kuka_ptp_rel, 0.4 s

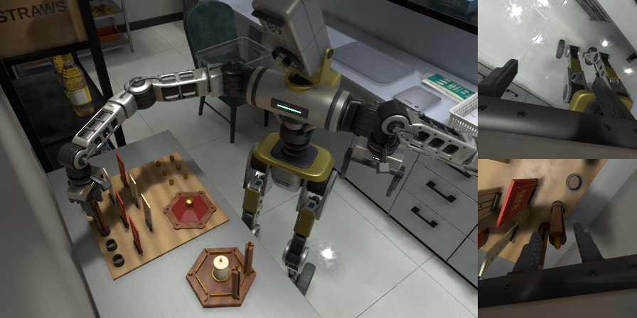R joints 85 52 -93 57 -89 82 -102, 533 -438 156, -1 0 -100, 95 30 -1, 48. L joints 109 81 -69 143 125 -110 69, 221 271 354, 0 0 -100, 0 -100 0, 110. Torso joints 470. Base. Camera 925 259 1010, -65 -33 -69, -48 88 3

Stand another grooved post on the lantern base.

R: PTP_REL {A1 -1.33, A2 -0.45, A3 -0.08, A4 -0.85, A5 0.01, A6 -1.37, A7 -0.39}
